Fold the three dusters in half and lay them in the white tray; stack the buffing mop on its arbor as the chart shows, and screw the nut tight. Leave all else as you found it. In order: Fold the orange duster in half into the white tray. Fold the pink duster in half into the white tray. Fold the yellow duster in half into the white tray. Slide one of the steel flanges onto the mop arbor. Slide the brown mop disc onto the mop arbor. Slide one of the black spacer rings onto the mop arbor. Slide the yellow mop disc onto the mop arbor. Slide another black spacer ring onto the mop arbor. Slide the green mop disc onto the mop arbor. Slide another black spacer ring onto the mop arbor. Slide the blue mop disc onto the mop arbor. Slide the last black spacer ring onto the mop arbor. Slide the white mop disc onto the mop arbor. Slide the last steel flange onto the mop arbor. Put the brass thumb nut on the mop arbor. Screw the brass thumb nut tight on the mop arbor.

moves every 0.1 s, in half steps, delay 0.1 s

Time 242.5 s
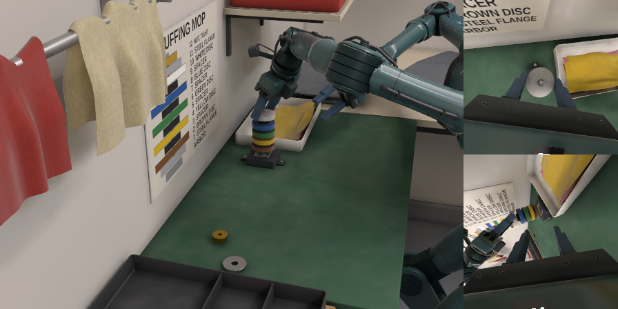C526 R558647614424547456540588523050e654605687 L519641595465590527561500579054e556583508

L500504500
hold
hold
hold
L500500500500500500519
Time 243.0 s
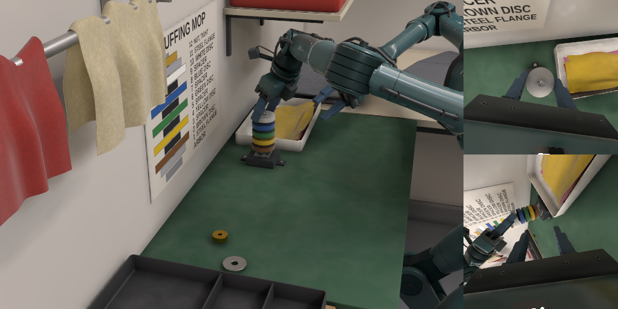C526 R558647614424547456540588523050e654605687 L519642595465590527561500579054e556584508

hold
hold
hold
hold
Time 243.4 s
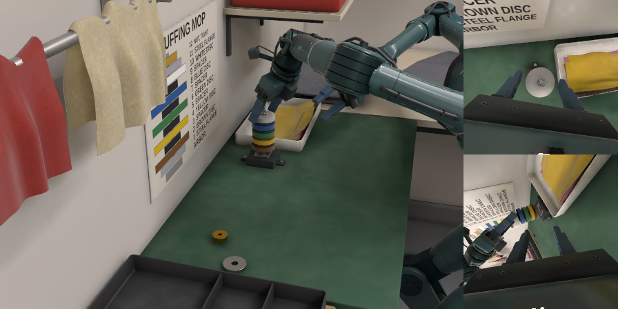C526 R558647614424547456540588523050e654605687 L519642595465590527561500579073e556584508

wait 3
L505490497
L511478492
L525472482
L538474474
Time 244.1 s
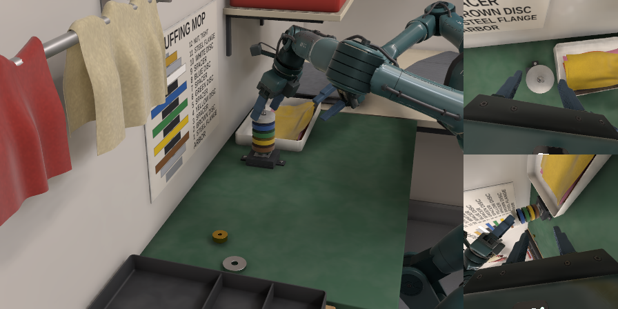C526 R558647614424547456540588523050e654605687 L521639594465590527561500579073e556583507

L541478470e511472465
L533484467500498500497
L514496464500492498496
L492506458498488498500
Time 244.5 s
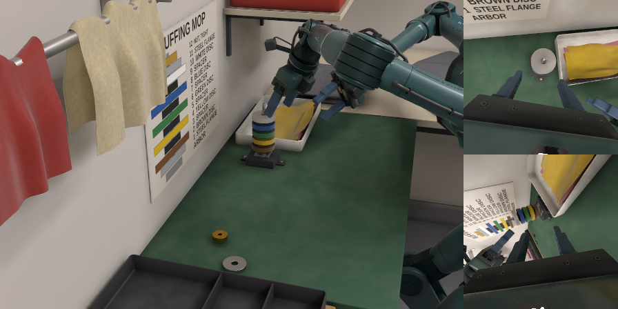C526 R558647614424547455540588523050e654605687 L529635587464590527560500580069e559577499

L482512449498484500497
L479516440500484500500
L479520438500484500497
L477520438500484500500e507504457
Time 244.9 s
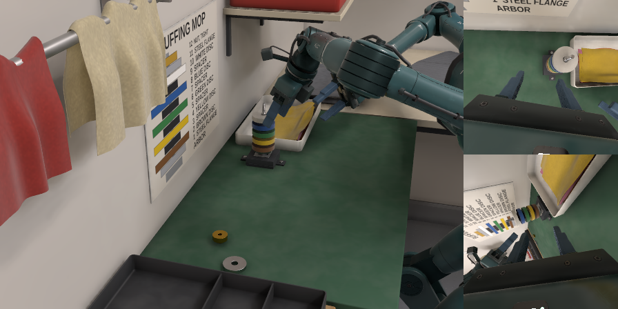C526 R558647614424547455540588523050e654605687 L525637576462590523550500586063e559578491

L479518438500488500500e509502457
L481518438500490500500
L482520434500492500500
L480520432498492500500
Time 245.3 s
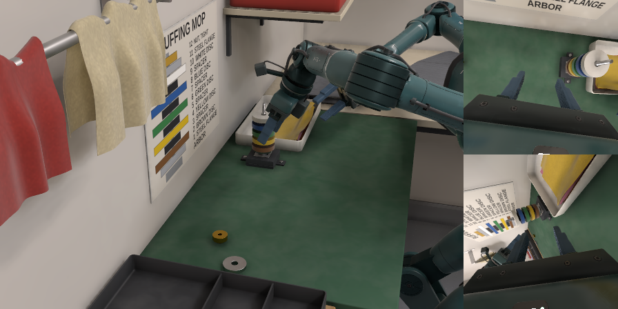C526 R558647614424547456540588523050e654605687 L520642562460590519542500591063e560580481

L480520430498492500500
L479522426500492498500
L479524424500494498500e521518443
L478522422500494500500
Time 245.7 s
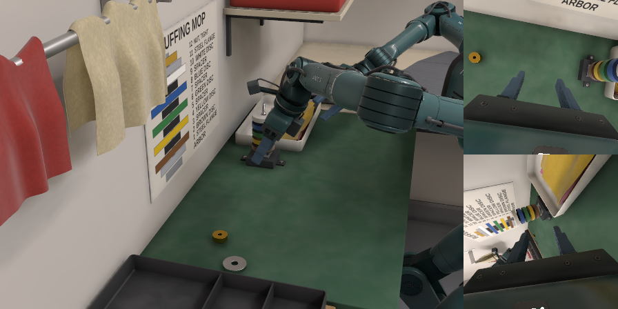C526 R558647614424547455540588523050e654605687 L516646546460590517537500593063e563585469

L480522422500492500500
L480524422500492500500
L480524422500492500500
L478522422500492500500e529520456
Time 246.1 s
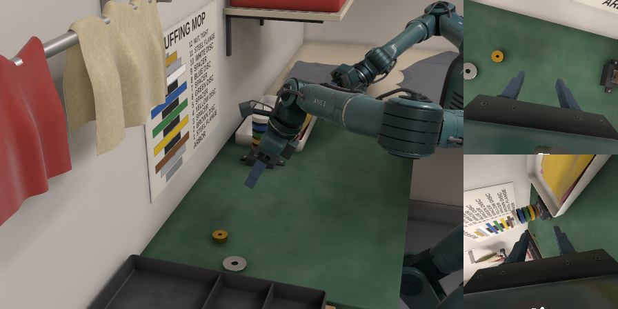C526 R558647614424547455540588523050e654605687 L511651529459590514532500595063e569590457

L479522424500492500500
L481520426498492500500
L481522428498492500500
L481522428500492500500
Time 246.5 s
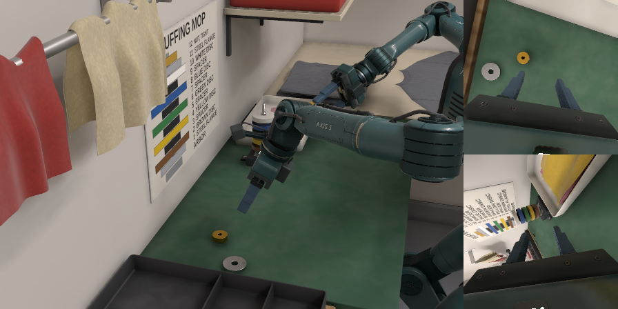C526 R558647614424547456540588523050e654605687 L507656512458590512526500596063e575595448

L482520432500492500500
L483516439500492502500
L485516443500492502500
L488516446500492500500
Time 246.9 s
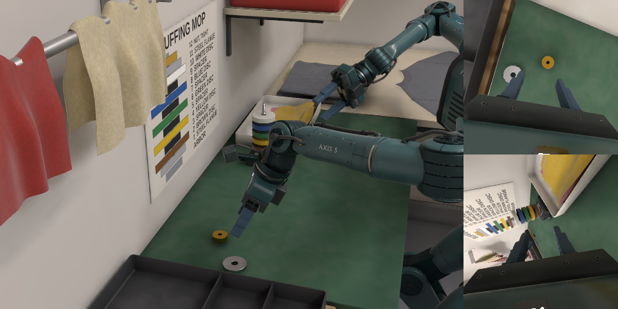C526 R558647614424547456540588523050e654605687 L503660498457590509521500598063e580600442

L487514451500492500500
L488512460500494500500
L491508466500492500500
L494506473500492500500
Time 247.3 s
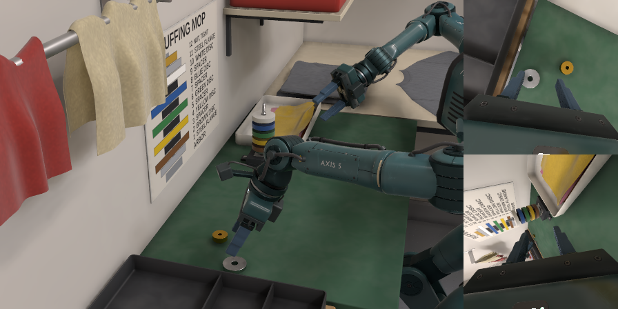C526 R558647614424547456540588523050e654605687 L500663488457590507516500599063e583603439

L495506479498492500500
L496504487498494500500
L499502496500496500500
hold
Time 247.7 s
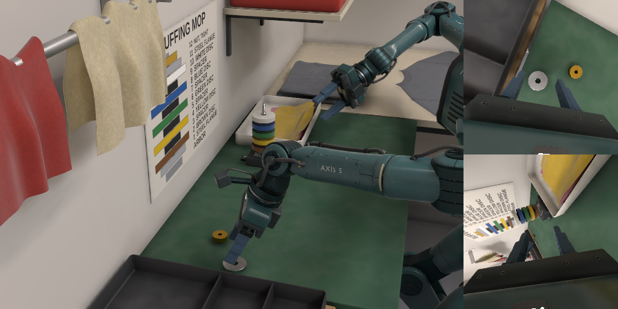C526 R558647614424547456540588523050e654605687 L500664484457590504510500599063e584603438

hold
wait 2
L500512500500500500497
L500524498
L500526498
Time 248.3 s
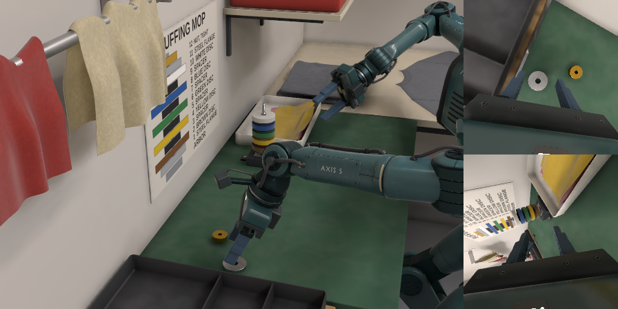C526 R558647614424547456540588523050e654605687 L500665484456590504510500600062e584604438

L500522498
L500518500
L500516500500500500494
L500512500
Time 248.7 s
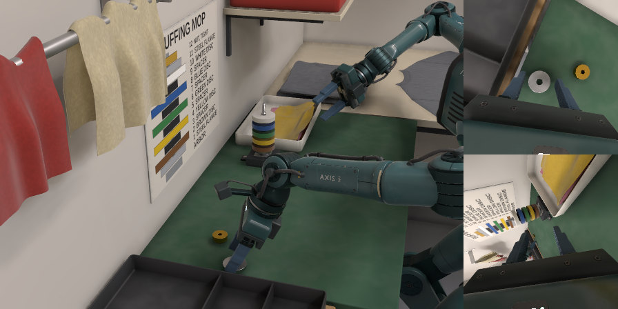C526 R558647614424547456540588523050e654605687 L500670484456590504510500600060e583605438

L500510498
hold
L500502500
L500502500500500500495
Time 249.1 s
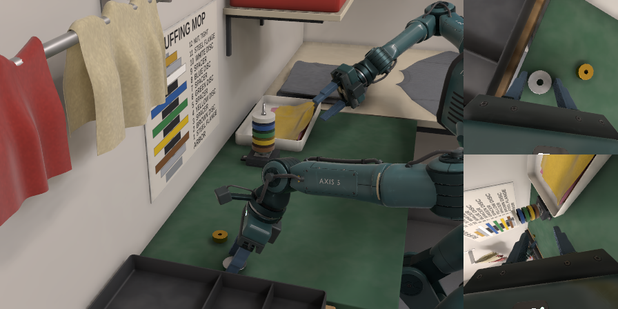C526 R558647614424547456540588523050e654605687 L500672483456590504510500600054e583605438

hold
L500502502500500500495
hold
L500502502500500500495
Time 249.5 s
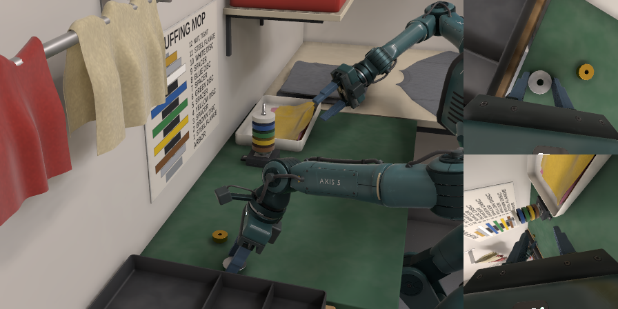C526 R558647614424547456540588523050e654605687 L500672483456590504510500600046e583605438

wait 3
L500486500
L500470500
L500462500
L502464500
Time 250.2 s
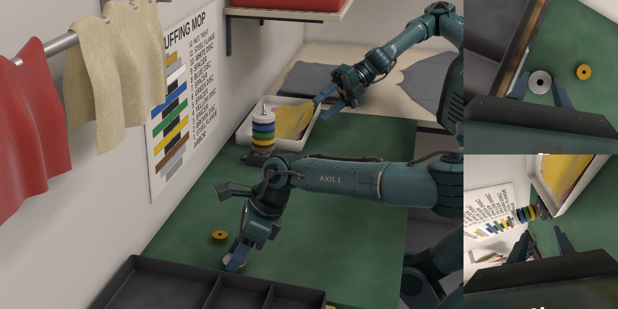C526 R558648614424547456540588523050e654606687 L500669483456590504510500600045e584605438

L501468504500504500500
L502470512500508500500
L505470521500510500500
L508470530500510500500
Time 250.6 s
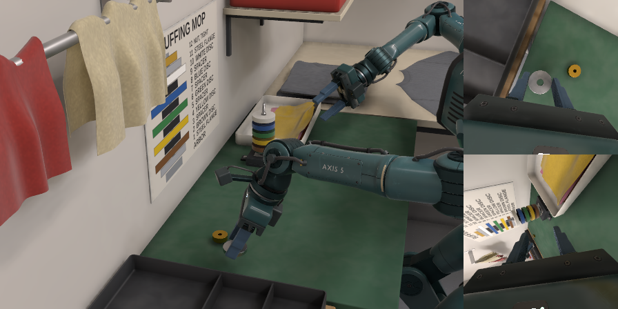C526 R558647614424547456540588523050e654605687 L500662484456590505512500599045e585604438

L510470538500510500500
L513472549500510500500
L515472557500510500500e483480516
L515472561500510500500e481474519
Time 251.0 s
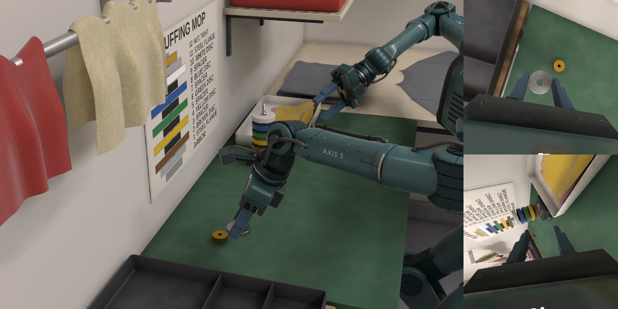C526 R558647614424547456540588523050e654605687 L502656493457590508520500598045e583602439

L518474566500510500500
L520474570500510498500
L520474578500512498500
L520476580502510500500
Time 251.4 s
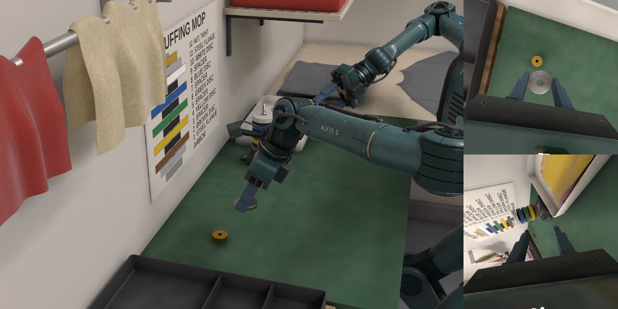C526 R558647614424547456540588523050e654605687 L506650507458590512527500596045e578597444

L522476582502510500500
L521474584500510500500e469470544
L521476586500510500500e470466548
L519476584500510500500e470472552
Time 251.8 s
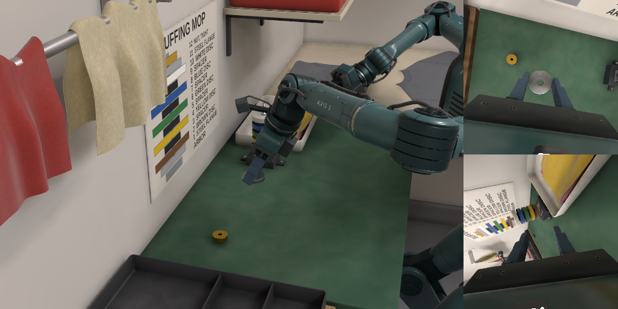C526 R558647614424547456540588523050e654605687 L511645525459590515535500594045e572592452

L519476584500510500500e471474556
L519476584500510500500e475472557
L519476584500510500500
L516476579500510500500
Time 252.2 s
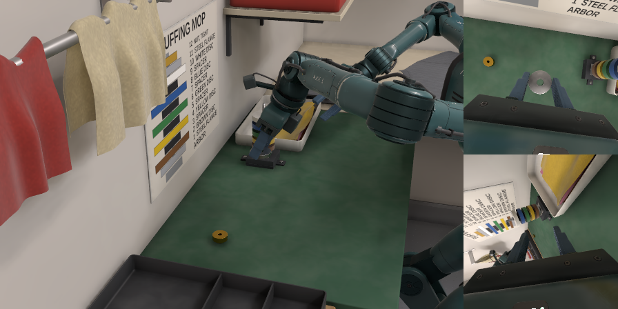C526 R558648614424547456540588523050e654605687 L515640544461590518542500591045e565585464

L515480575502510500500
L513480573502512502500
L507478572500512502500e487482559
L501476573500512500500e488482563
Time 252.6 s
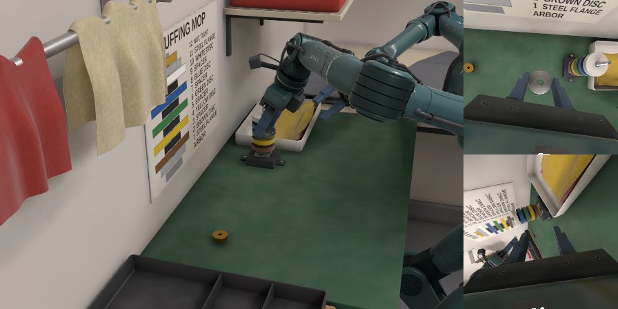C526 R558647614424547456540588523050e654605687 L518635561462590521549500587045e561582477

L495476574500512500500e490488565
L491478573502512500500e490496565
L491480571502512500500e493500562
L496488564500512500500e495500558
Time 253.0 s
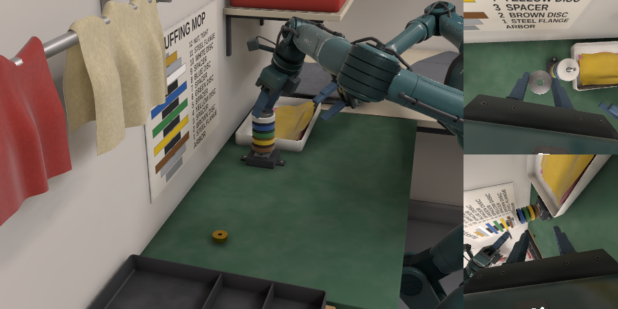C526 R558648614424547456540588523050e654605687 L518630577464590525557500582045e558579491

L503496559
L506500554502502502500
L508502542
L507504531
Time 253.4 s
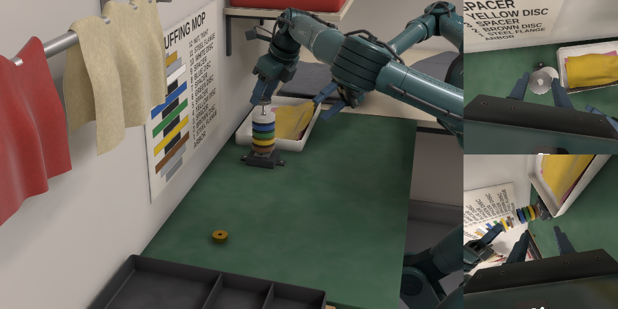C526 R558647614424547456540588523050e654605687 L518629590466590527561500579045e558580503

L505508519
L503510509
L500506502
hold
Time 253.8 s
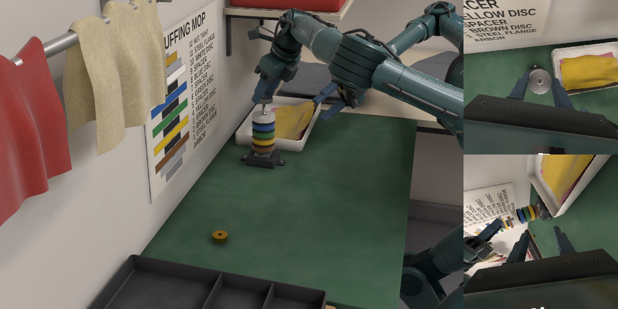C526 R558647614424547456540588523050e654605687 L519630595465590527561500579045e557580507

hold
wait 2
L500502500
L500506500
L500512500
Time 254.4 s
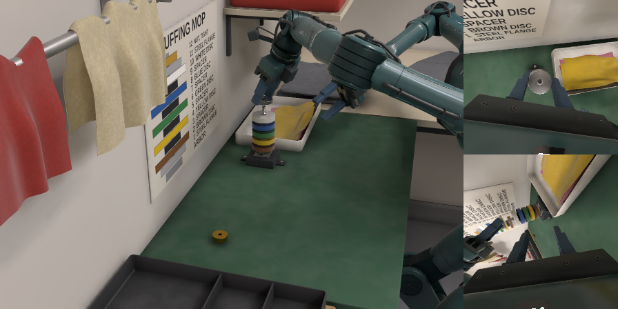C526 R558647614424547456540588523050e654605687 L519631595465590527561500579045e557581507

L500514500
L500516500
L500518500
L502518500
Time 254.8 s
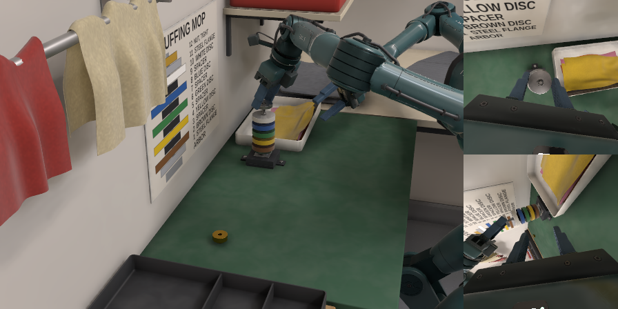C526 R558647614424547456540588523050e654605687 L519634595465590527561500579045e557582507

L502516500
L500512500e500498502
L500508500
L500506500
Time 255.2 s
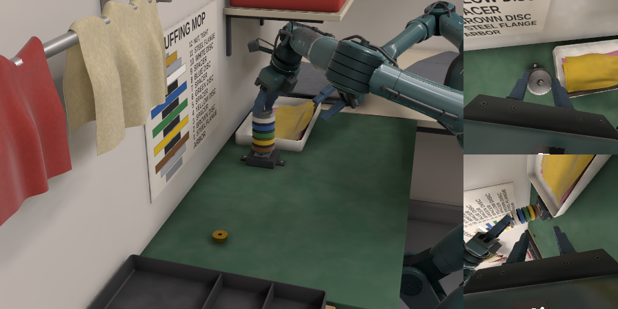C526 R558647614424547456540588523050e654605687 L519638595465590527561500579045e556583507

L500508500
L500506500
L500504500
hold
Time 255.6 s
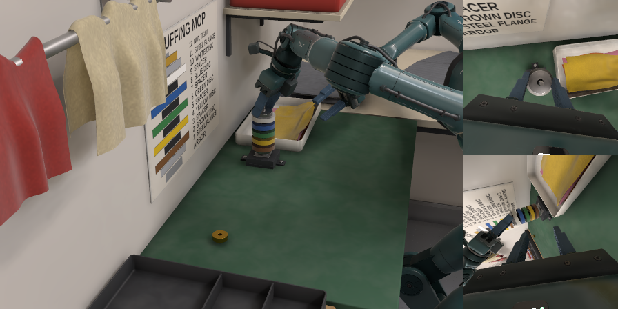C526 R558648614424547456540588523050e654605687 L519639595465590527561500579045e556583507

hold
hold
L500500500500500500517
hold
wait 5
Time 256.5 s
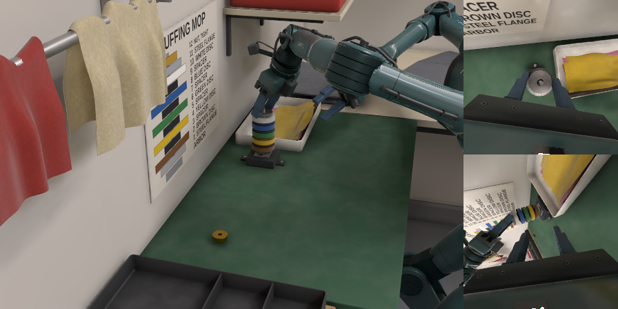C526 R558647614424547456540588523050e654605687 L519639595465590527561500579053e556584508

hold
hold
hold
L505488497
L511476492
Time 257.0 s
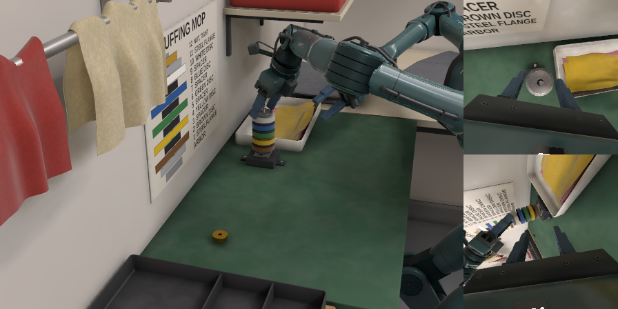C526 R558647614424547456540588523050e654605687 L519639595465590527561500579062e556584508

L523472485
L530474478
L530478476
L526484476500498498497
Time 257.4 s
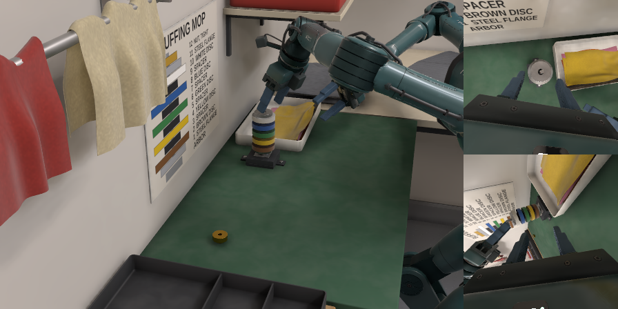C526 R558647614424547456540588523050e654605687 L524633592465590527561500579062e557580504

L510494471499488496500e507486481
L495500465499476492497e506488485
L488504460502470490500
L483506451502470490497
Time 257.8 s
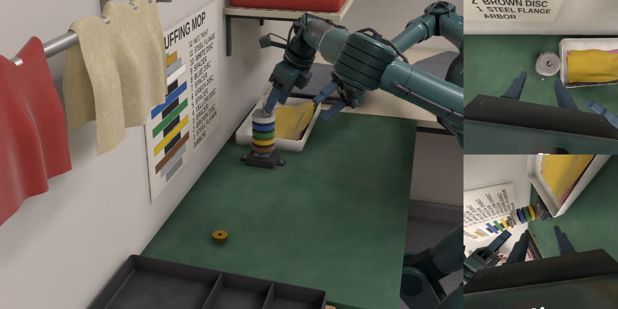C526 R558647614424547456540588523050e654605687 L526632585466591523551497586056e558578499

L482508445501470492500
L481508442501470492497
L481508442502470490500
L481510442502470490500e505502468
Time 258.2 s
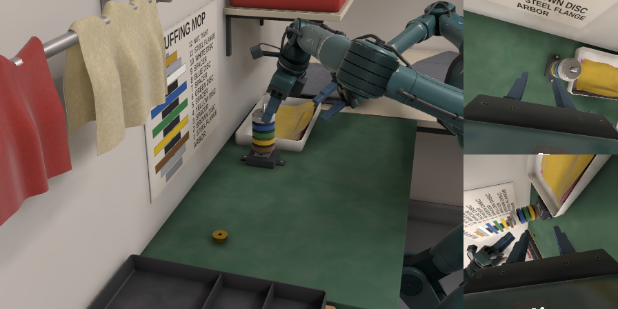C526 R558647614424547456540588523050e654605687 L521634573467593517530493595050e559578492

L480514444502470490500e505502470
L480514444501470492500e505504470
L479518440501470492500
L477522438502470490500
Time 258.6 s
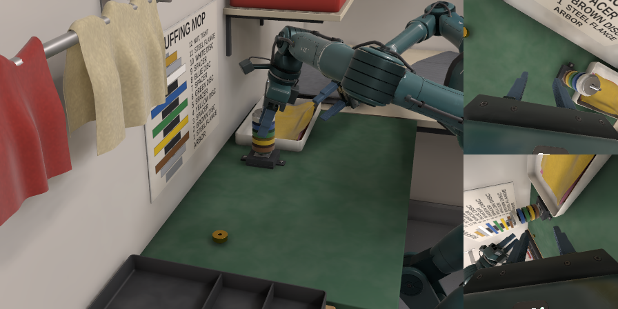C526 R558648614424547456540588523050e654605687 L517637560470595511507490599050e560579485

L474526435502470490500
L472528433501472492500
L472530433501472492500e505514468
L472532433502470490500e504514472
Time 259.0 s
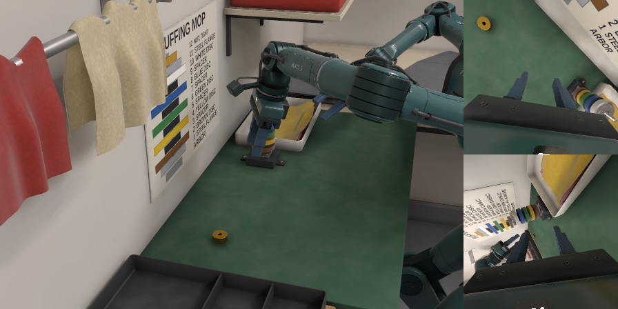C526 R558647614424547456540588523050e654605687 L511642546475597507485489598050e560583477

L472534433501470492500e504518472
L470536433501472492500e504520474
L470534433501472492500
L472534435501470492500
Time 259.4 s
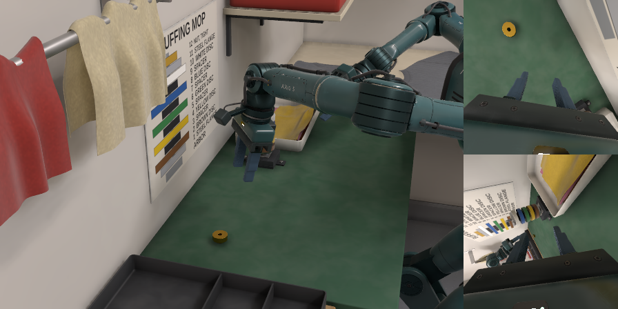C526 R558647614424547456540588523050e654605687 L505650531480598503463489592050e561587471

L473536437500470490500
L475534441502470490500
L476530448501472492500
L478530448501470492500e498510498
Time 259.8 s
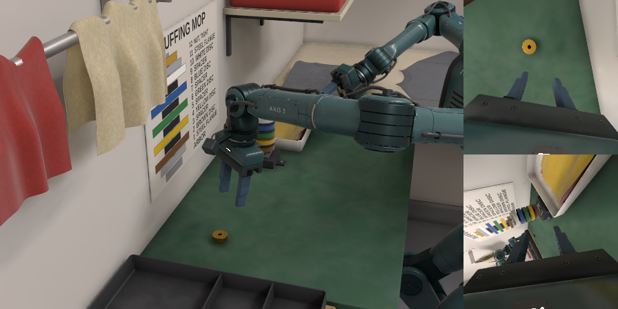C526 R558647614424547456540588523050e654605687 L499657518487599501442492581050e561592467

L481526455501470492500e498510500
L484522461501472492500e496514501
L485520467501472492500e493516505
L488516474501470492500e493510509
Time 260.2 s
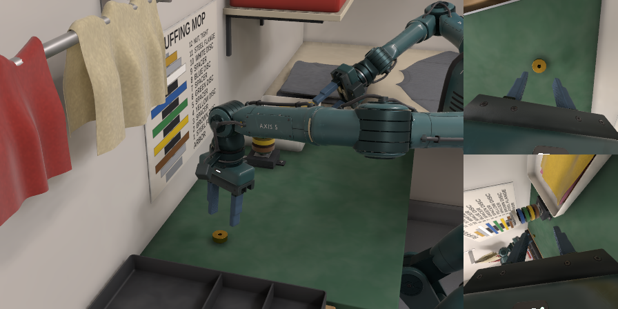C526 R558647614424547456540588523050e654605687 L495663508494600500426495567050e561595467

L493512483501470492500
L496506489501472492500
L499502496501484494500
hold
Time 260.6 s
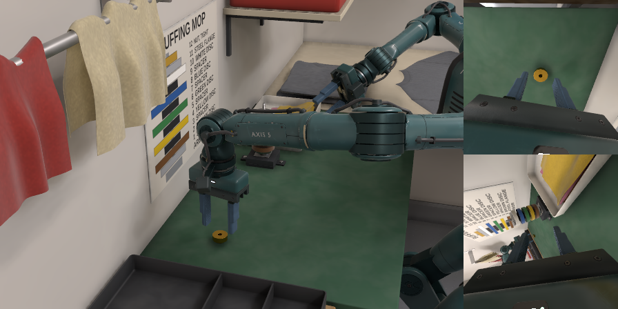C526 R558647614424547456540588523050e654605687 L494665505500600500413500549050e559597469

L500500500
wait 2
L500510500
L502520502500500500497
L502524502
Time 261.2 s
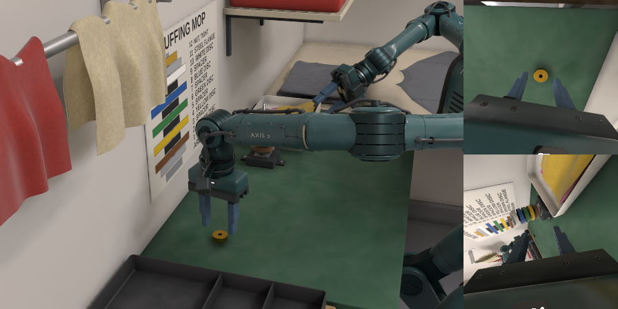C526 R558647614424547456540588523050e654605687 L494666505500600500413500549050e559598469

L502520500500502500500
L502518500
L502514500500502500495
L500512502
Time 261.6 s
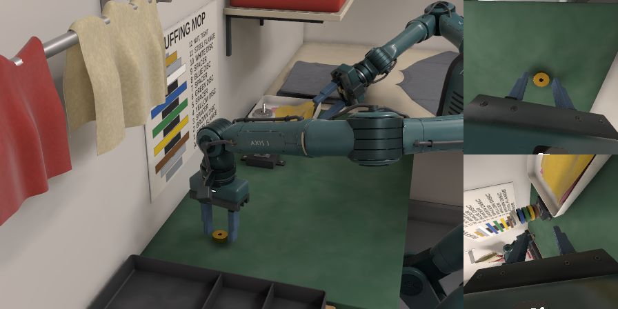C526 R558647614424547456540588523050e654605687 L494671505500600500413500550047e559600469

L500510500
L500506500
hold
L500500500500500500494
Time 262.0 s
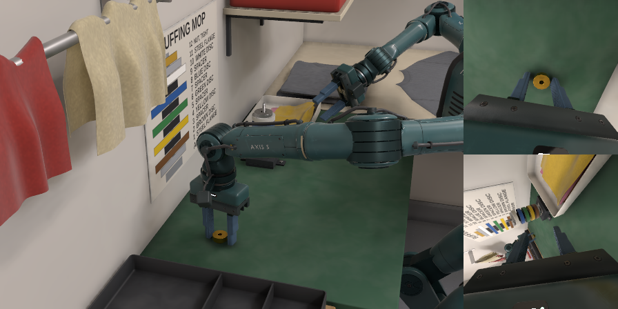C526 R558647614424547456540588523050e654605687 L494673505500600500414500550042e558601469

hold
L500500500500500500494
hold
L500500500500500500494
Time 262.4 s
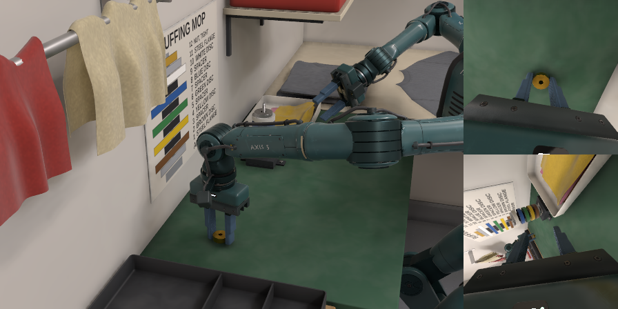C526 R558647614424547456540588523050e654605687 L494673505500600500414500550031e558601469

hold
hold
hold
L500484500
L500470500
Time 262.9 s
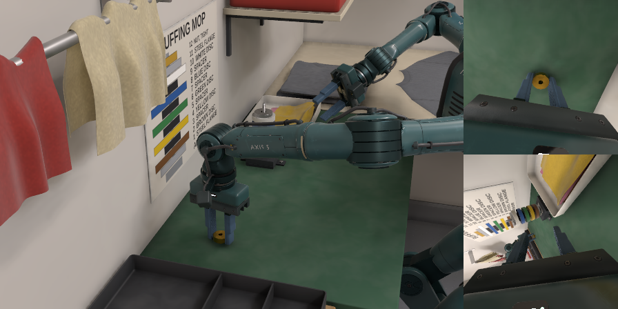C526 R558647614424547456540588523050e654605687 L494673505500600500414500550031e558601469

L500464500
L500466502e504478503
L501464506
L504462513
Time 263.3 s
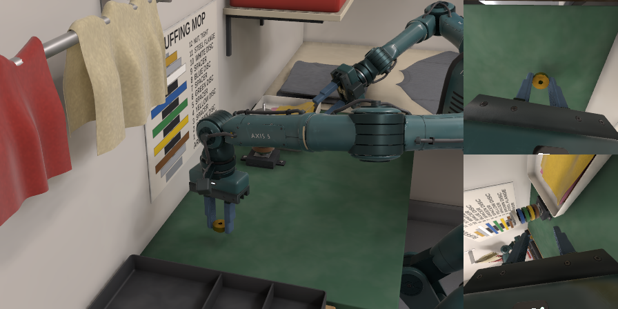C526 R558647614424547456540588523050e654605687 L494665505500600500414500550031e559598469

L507464523
L509464534
L513462547
L516460555
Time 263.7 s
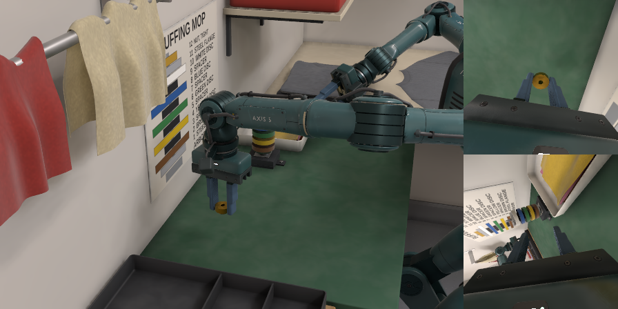C526 R558647614424547456540588523050e654605687 L496657511500600500414500550031e559594470

L517462561
L518464568e495474536
L519462572
L521462576
